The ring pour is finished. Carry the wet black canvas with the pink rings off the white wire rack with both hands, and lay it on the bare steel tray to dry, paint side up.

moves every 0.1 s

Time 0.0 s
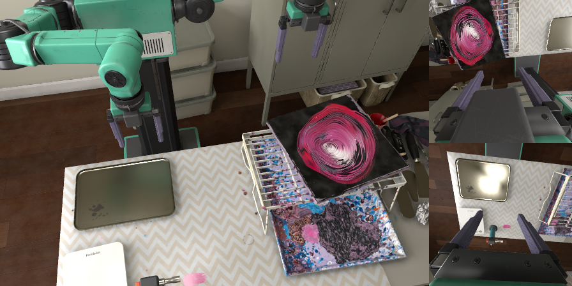C554 R454680377500600500598500518080e387632408 L548654421500600500402500482080e528611491

R499499501 L499499501
R499502501 L499501501
R499508501e501509500 L498508501e500509499
R498516501e500518500 L498516501e500518499
R498523501e500523500 L499522501e500522499
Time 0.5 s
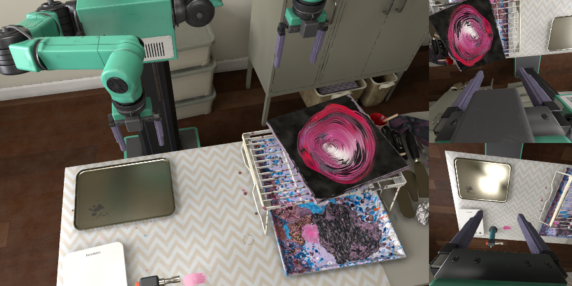C554 R454686377500600500598500518080e387636408 L548660421500600500402500482080e528615491

R499526501e500524499 L499525501e501522500
R499524501e500523499 L499523501e501522500
R499519501e501521500 L499519501e500521499
R498519501e501521500 L498519501e500521499
R498517501e501520500 L498517501e499520498
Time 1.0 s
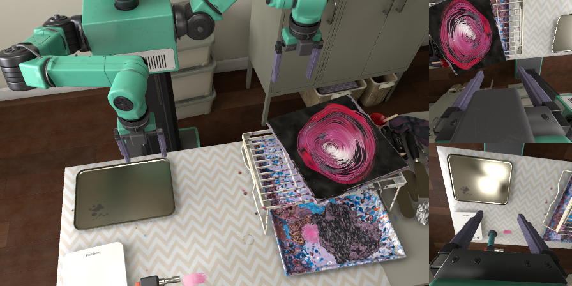C554 R454698377500600500598500518080e386648407 L548672421500600500402500482080e529626491

R499511501e502516501 L499511501e498516497
hold
R499500501
hold
hold
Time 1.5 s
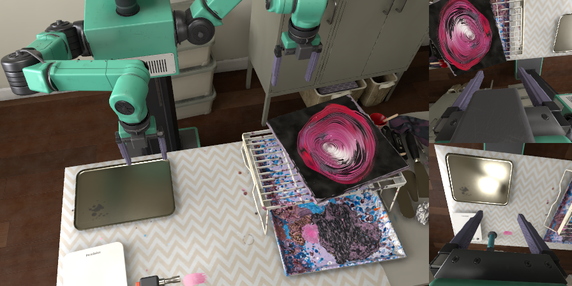C554 R454700377500600500598500518080e387652408 L548674421500600500402500482080e528630491

hold
R502501503498497500466 L501502503501500498466
R505503507495493500500 L504505506502500497500
R509505511492488500500 L508509510504500495500
R513506514490485499500 L510512513505500494500
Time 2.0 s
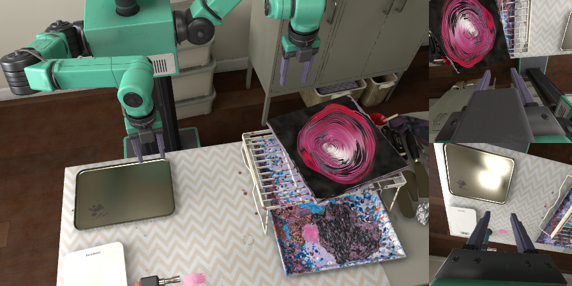C554 R458702380500600492595502531046e386651408 L551677424505600505402506483046e528631492

R516508516488482499500 L513514515506500492500
R518509518487480499500 L515516516507500491500
R519509519486479499500 L516516517508500491500
R520509518485479499500 L516516517508500490500e503503502
R520509518484479499500 L516516517507500490500e506507504
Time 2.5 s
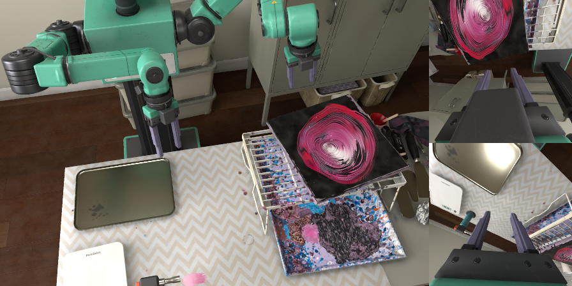C554 R468707390510594467577514562046e387651408 L560686432521596518404524485046e529632494

R520508518484479499500 L516516517506500490500e505506504
R521508518484480498500 L515516517507500490500
R521508518484480498500 L515515516507501490500
R520508517484480498500e511498502 L515515516507501490500
R521508518484480498500e512498502 L515515516506501490500e502504502
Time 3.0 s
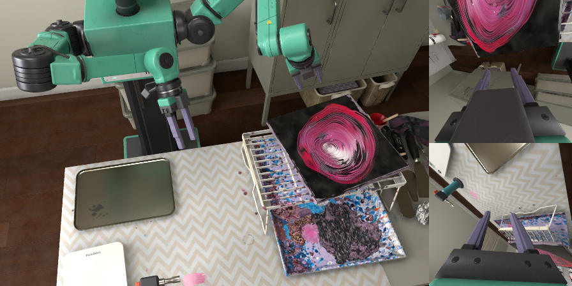C554 R480712399529580447550535580046e392650408 L569696441538587530410543490046e529633495

R522507518483480497500e514500502 L516515516506501489500e506508504
R522507518483480497500 L516515516506502489500e504505502
R522507517483481497500 L515515516505502489500
R522506517483481496500 L515514515505502489500
R522506517482481496500 L515514515505502489500e503503499
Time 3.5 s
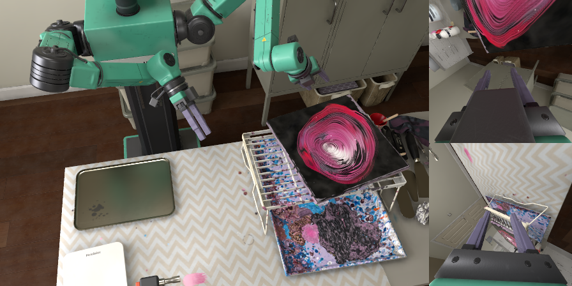C554 R493716408554559440523559578046e401651410 L578704449556574537421561498046e530634496

R522506517482481496500 L515514515505503489500e506508501
R523506517482481496500 L516514515505504489500e504505500
R523505517482481496500 L516513514504504489500
R521505517482481496500 L514513513503505489500
R521506516483481496500e514515501 L514513513503506489500
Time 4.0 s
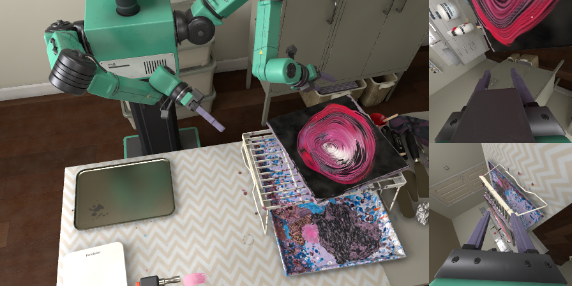C554 R505720417578534447503582558046e412656412 L587712457573558537435575509046e532636496

R521506516483481495500e509523497 L514512513502506489500
R521506516482481495500e504529494 L513512512502507489500
R521506515482481495500e501530494 L513511511501508490500
R521506514482481495500e500530496 L512511510500509491500
R521506514482481495500e501526498 L511510509499510491500
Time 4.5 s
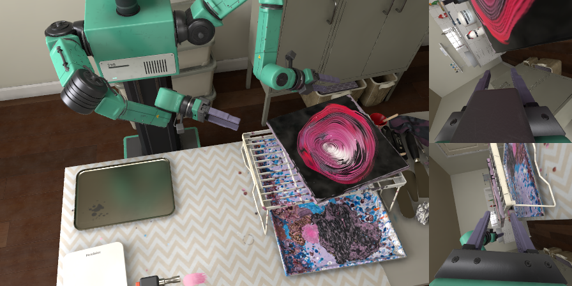C554 R518724425595512470496596527046e415670410 L595720463587542527453586519046e533636493

R520506514482482495500e501525500 L510508507499510491500e504502498
R517506512484484495500e501521501 L508507505498510493500e503503496
R514505509487486496500e500516501 L505506504498508495500
R510503506491490498500e500510501 L503502503499506496500
R506502504493493499500e501506501 L502501502499504498500
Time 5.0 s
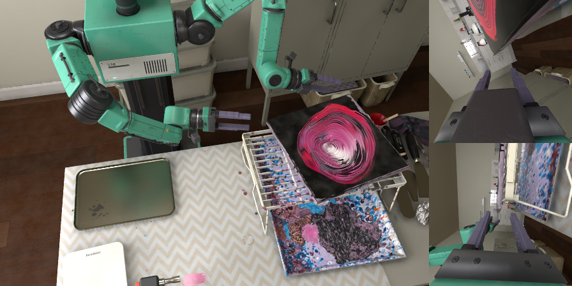C554 R526728430600501493499600502046e416681410 L598723465594533512465591523046e535638491

L501500501499502499500
hold
hold
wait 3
R499498501 L498498501
R498497501 L498497501
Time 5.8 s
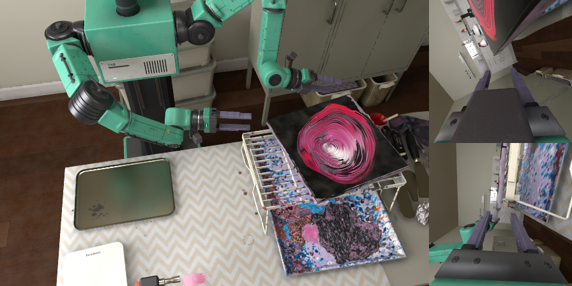C554 R526728430600501495499600500046e416681410 L599723465594533511466591523046e534638491

R498498501
R499499501500500499500
hold
hold
R501499501 L500499501499504499500
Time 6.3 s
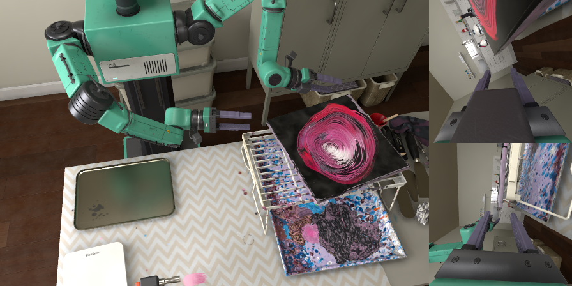C554 R526727431600500495500600500046e416681410 L599723465594533511466591523046e534638491

R503498501e501505501 L500500501497508498500
R506498502e500507501 L500500501496511498500
R508499501e501509502 L500500500495513497500
R509498501e501508502 L500500499494515497500
R509499501e503508503 L501501498494516497500
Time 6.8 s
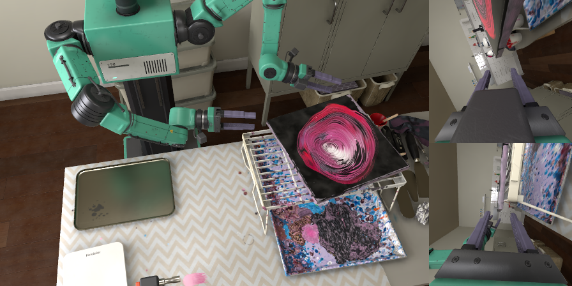C554 R530727431600500495500600500046e416685411 L599723464595528488475594522046e533637493

R510498501e505508504 L501501498494516497500
R510498501e504507504 L501501497494516497500
R509499501e504507504 L501501497494516497500
R509499501e504507504 L501501497494516497500
R509498501e504507504 L501501496494516498500
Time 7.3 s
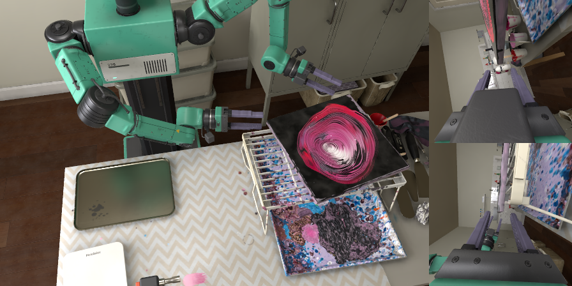C554 R536727431600500495500600500046e418689413 L600724463588520458486598517046e536641494

R509498500e503506504 L501500495493516498500
R509498500e505507505 L502500495494516497500
R510499500e505508506 L502501495494516496500
R510499500e506506506 L503501494494516497500
R509499500e506505506 L503501492494516497500
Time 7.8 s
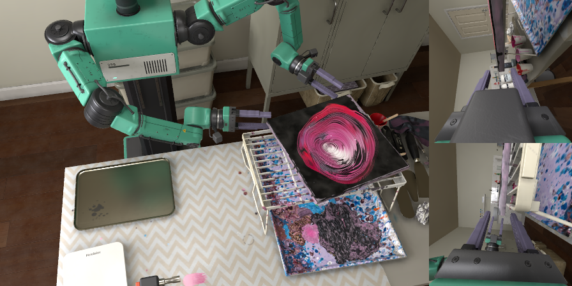C554 R542726431600500495500600500046e421693416 L602726460572509431495600508046e541650495

R508498499e504504505 L503500491494514497500
R507498498500499500500e504505505 L504500489495512498500
R505499498e503505504 L505499487497509498500
R503499498e502504503 L505499486498505499500
R502499500e502504503 L504499488499502500500
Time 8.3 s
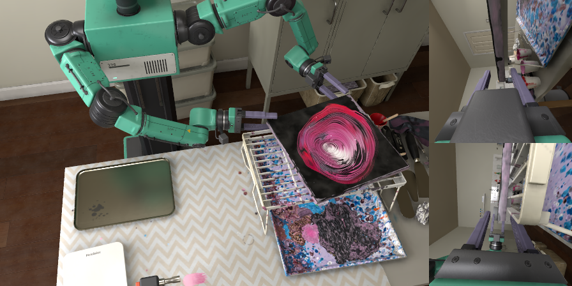C554 R546726430600500496500600500046e422695418 L605726453556501417500600500046e544659496

R501499500e502504503 L503498492
L501498497
R499499501
hold
R499499501500500500460 L499499501500500499460
R499499501500500500460 L499499501500500499460
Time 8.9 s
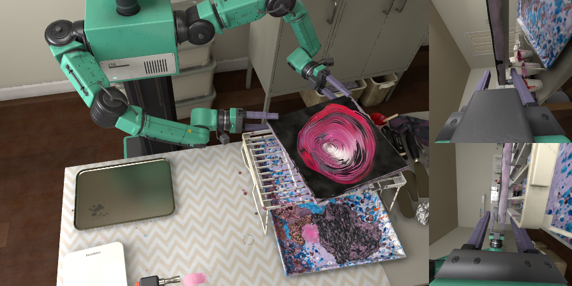C554 R547726429600500496500600500046e423696418 L606726451556500417500600500046e544659495

R499499501500500500460e499504501 L499498501500500500460
R499498501500500500481 L499498501500500500466
hold
hold
hold
hold
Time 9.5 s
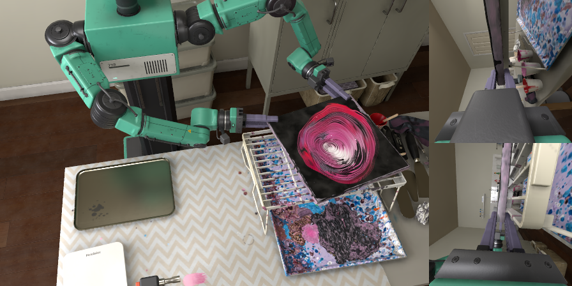C554 R547726429600500496500600501017e422697418 L606726451556501417500600501016e544659495

Re499505502 L498497500
R498497501
R498495501e498505501 L498494500499500500500
R499492501e496504500 L499491501
R499488501 L498487501
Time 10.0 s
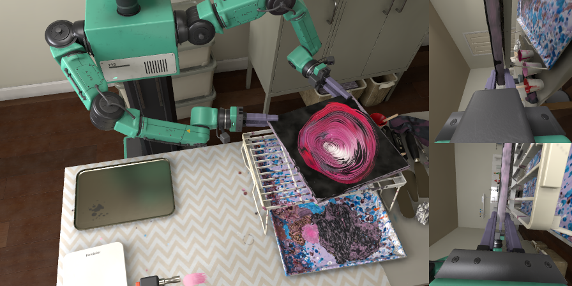C554 R547724429600501496499600501017e420700418 L606724451556502417499600501016e544657495

R498485501 L498485501
R498486501 L498485501
R499489501 L499488501
R499493501 L499492501
hold
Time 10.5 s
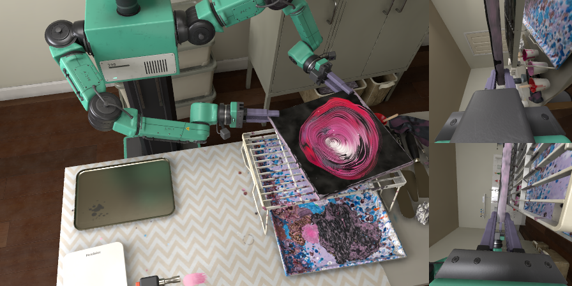C554 R547719429600500496500600501017e419699417 L606719451556501417499600501016e542653495

hold
R498498501
hold
R495498501 L495497500
R489498500 L489497499
R479498498 L479497497
R468498495 L468497494
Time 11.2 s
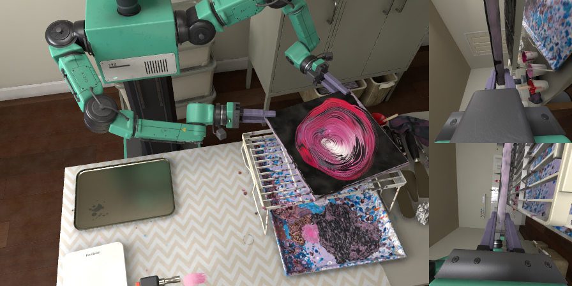C554 R543719428600501496500600501017e415700415 L602719450556501417499600501017e541651495

R461498492 L461497491
R457498489 L457497489
R456498488499501500500e462493487 L456497487
R456498488e462491490 L457498486499502500500
R457499488499502499500e462492493 L458498485499503500500
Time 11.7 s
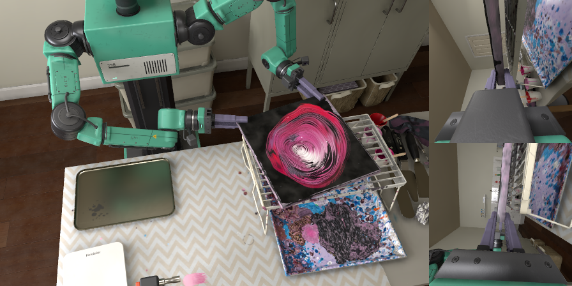C554 R520719422600501495499600501017e394697407 L580719443556501417500600501017e539646495

R458499488499502499500 L458498485498503500500
R458498488498503500500 L459498484498504500500
R458498488499504500500 L459498483498504500500
R458499489499504499500e463490504 L459498484499504499500
R458499489499504499500 L459498484499504500500
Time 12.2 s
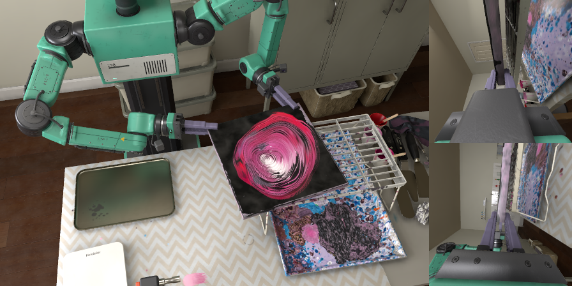C554 R498719416600500491500600501017e372692407 L558719434553501415500600501017e540648495

R458499490499504500500 L460499484499505500500
R458499491499504500500 L460498484498505500500
R458499492499505499500 L459498485498505500500
R458499492499505499500 L459498486498505500500
R458498493499505500500 L459498487499505500500
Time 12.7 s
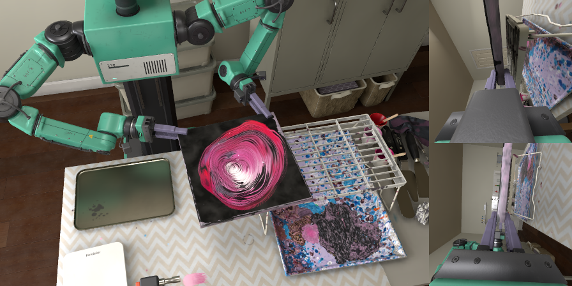C554 R475719411599500485500600501017e352686414 L537719425547501412500600501017e544658495

R457498493499504500500 L458498488499505500500
R456499494499504499500 L457498490498505500500
R456499495499504499500e467491536 L457499491498504500500
R457500496499504500500e468496543 L457500492499504500500
R456502498499504499500e471500549 L456502494499504500500
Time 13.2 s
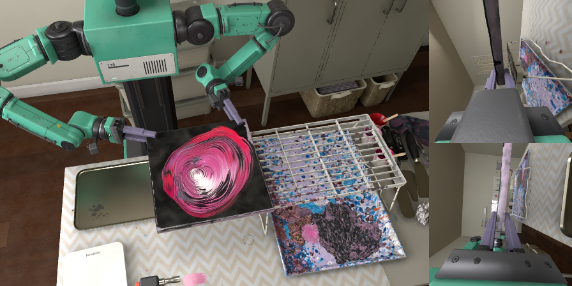C554 R453719408598501479500600501017e334679432 L515719419542501409500600501017e547679494

R456506499e475502552 L455506497
R456509499499502500500 L455510499498503501500
R456513500499502500500 L455513500
R457516502e492497530 L456516501
R457518503e496494519 L457518503
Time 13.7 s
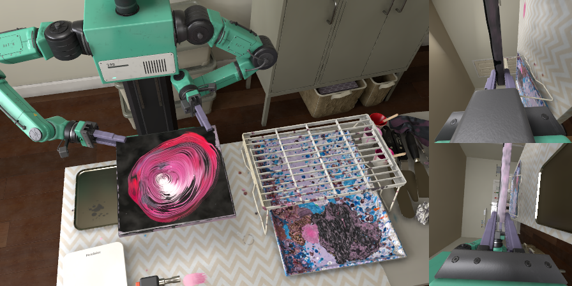C554 R429725408597500477500600501017e325679455 L492725417540500408500600501017e536711490

R458519505e497493514 L457518505
R458518506e498494509 L458518507
R459518507e499494506 L458518509e462529507
R459518509e500496503 L458518511e461524512
R459518511 L458518512e461519515
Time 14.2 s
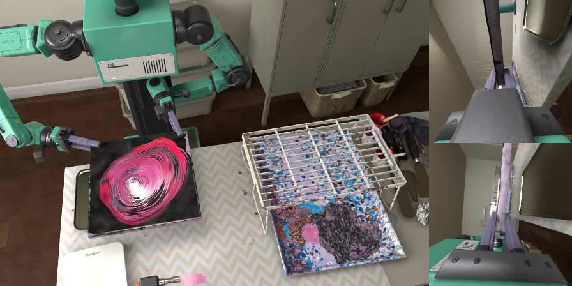C554 R406736412597500477500600501017e324676460 L469736421540500408500600500017e515730492

R461519512 L460519512e462515512
R463522512 L462522513
R470526511 L469525512
R480528508 L479528509e477503510
R490528504 L489528505e485501510
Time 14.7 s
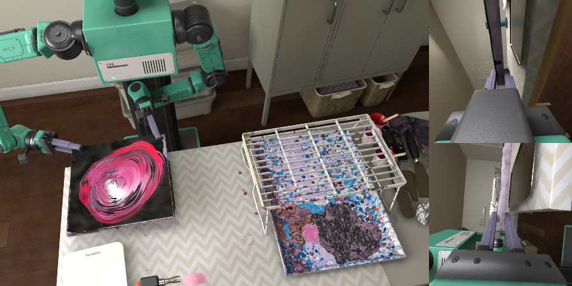C554 R388749417597500476500600500017e325680454 L451749426540500408500600500017e496736497

R497524502 L497524503
R501518500 L500518502
R501511500 L501512501
R501505500 L500506501
R501502501
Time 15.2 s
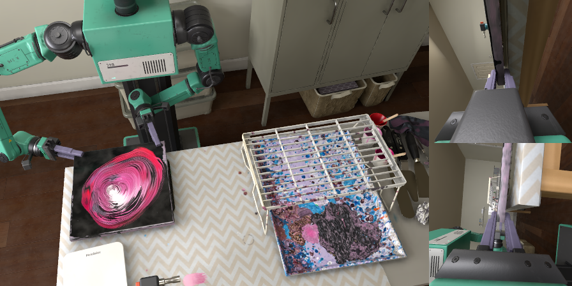C554 R387758417597500476500600500017e328686446 L450758427539500408500600500017e493736497

hold
hold
hold
R501499500500500500529 L501499501500501500529
R501499501
hold
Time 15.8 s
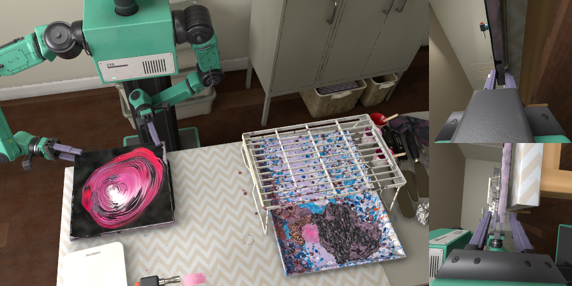C554 R387758418597500476500600500046e328686446 L450758427539500408500600500034e494736497

hold
hold
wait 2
R500499501 L501500501
R497499504 L503500505
R492499510 L507500511
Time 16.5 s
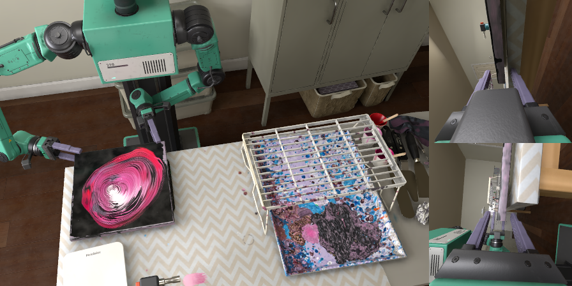C554 R386758419597500476500600500046e328686446 L450758428538500408500600500045e494736498

R486499517 L512500518
R479500524 L516499525e513493516
R478499525 L517499526e513491520
R482499521 L515499522
R488499514 L510500514
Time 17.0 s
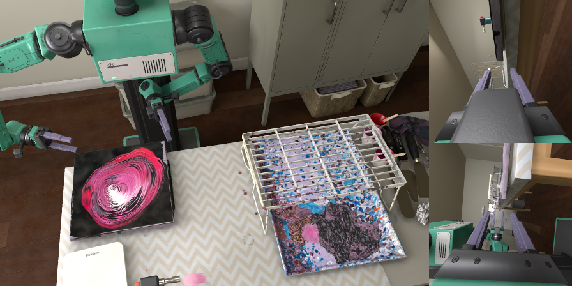C554 R376758430597500476500600500046e327686449 L458758440538500407500600500045e501732505

R495500506 L505500505
hold
hold
hold
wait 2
R503500500 L502500500
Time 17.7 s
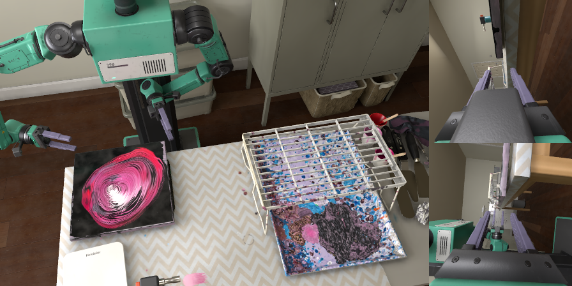C554 R375758431597500476500600500046e327686449 L458758440538500408500600500045e502732506

hold
hold
hold
hold
hold
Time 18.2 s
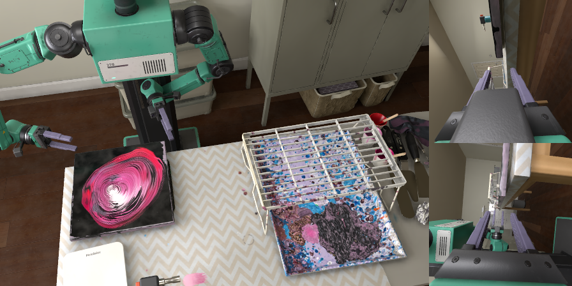C554 R375758431597500476500600500046e327686449 L459758440538500408500600500045e502732506

hold
hold
hold
hold
hold
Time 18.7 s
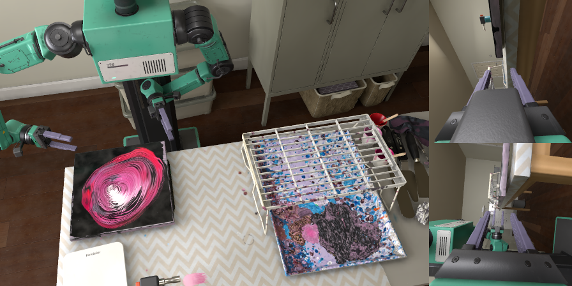C554 R375758431597500476500600500046e327686449 L459758440538500408500600500045e502732506

done
